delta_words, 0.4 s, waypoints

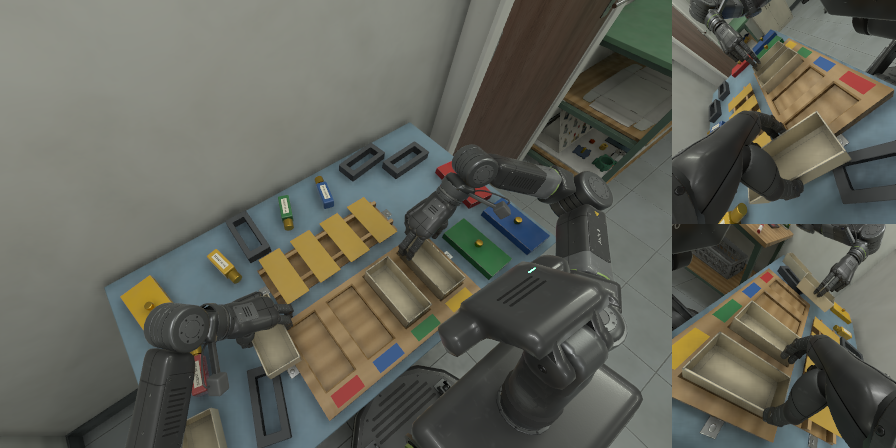R 200 697 390, -1 100 -1, -81 -1 -58, 77, tips 15 1 124, 24 92 125, 6 93 126, -10 40 63, -22 40 55. L -150 694 180, -1 100 0, -86 -1 -52, 68, tips 15 -6 124, 24 -89 126, 6 -89 125, -10 -41 58, -22 -41 53. Base. Camera 1586, -1 84 54, 100 1 0

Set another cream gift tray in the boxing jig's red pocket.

R left 70 away 74 tipaway 0 close 2t500501500i500499500m500499500r500500502l501500502 L right 85 down 5 near 14 ccw 4 tipright 1 close 15t500491500i500506500m500504500r500499499l500500500 B500500500
